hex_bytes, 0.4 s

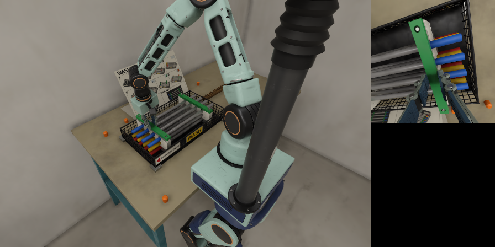R -168 623 724, 2 98 22, -70 17 -69, 23. Base. Camera 752, -1 65 76, 100 1 0

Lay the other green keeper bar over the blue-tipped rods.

813813879800800800FF8800800800
